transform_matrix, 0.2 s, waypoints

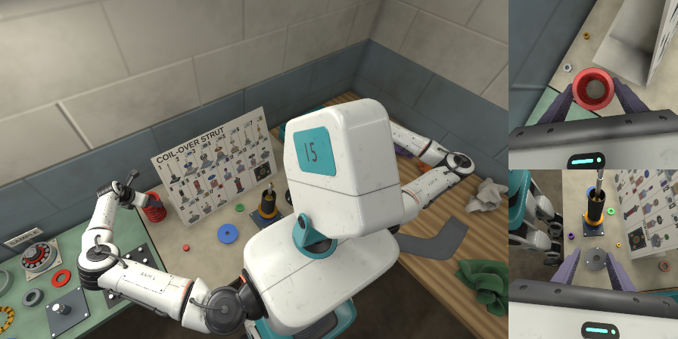R 357 -315 1032, 7 57 -82, 99 -12 0, 56. L 630 333 895, 28 -31 -91, -74 -68 0, 83. Base. Camera -60 246 1856, 52 -31 -80, -50 -87 2
right matrix: 0.099 0.993 0.070 0.357 0.816 -0.121 0.566 -0.315 0.570 0.001 -0.822 1.032; gripper: 0.056
left matrix: 0.616 -0.736 0.282 0.630 -0.668 -0.677 -0.308 0.333 0.418 0.001 -0.908 0.895; gripper: 0.083
base: 0.000 0.000 0.000

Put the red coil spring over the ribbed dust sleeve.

right matrix: 0.099 0.993 0.069 0.357 0.816 -0.121 0.566 -0.315 0.570 0.001 -0.822 1.031
left matrix: 0.615 -0.736 0.282 0.629 -0.668 -0.677 -0.308 0.334 0.418 0.001 -0.909 0.898; gripper: 0.072
